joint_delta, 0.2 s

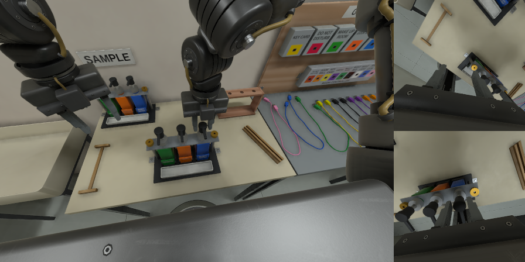R joints 127 11 -100 126 -65 28 27, 370 -66 990, -1 0 -100, 1 -100 0, 35. L joints 142 31 -104 132 -69 41 41, 363 191 1066, 0 0 -100, 47 -89 0, 61. Torso joints 629. Base. Camera 123 -11 1314, 58 -9 -81, -15 -99 0

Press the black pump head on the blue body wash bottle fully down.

R534522517492488548481505 L500499501500500500501500
